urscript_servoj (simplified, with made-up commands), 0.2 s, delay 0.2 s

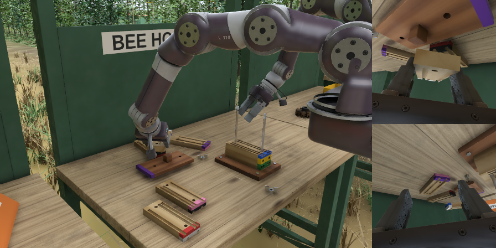R joints 13 64 3 94 -95 -37 31, 549 -162 123, 34 54 -77, -84 54 1, 76. L joints 18 77 5 67 -99 -43 43, 625 213 90, 46 -55 -69, 76 65 0, 57. Torso joints 819. Base. Camera -160 808 514, 69 -64 -34, -68 -73 0
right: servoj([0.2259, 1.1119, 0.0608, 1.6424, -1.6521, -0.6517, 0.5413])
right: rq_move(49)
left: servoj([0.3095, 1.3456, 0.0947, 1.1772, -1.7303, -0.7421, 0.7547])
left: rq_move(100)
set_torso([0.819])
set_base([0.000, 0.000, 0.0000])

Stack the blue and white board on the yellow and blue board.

right: servoj([0.1603, 1.2093, -0.0460, 1.4629, -2.0452, -0.8012, 0.7743])
left: servoj([0.2008, 1.3546, 0.0685, 1.1536, -1.9017, -0.8556, 0.7699])
left: rq_move(127)
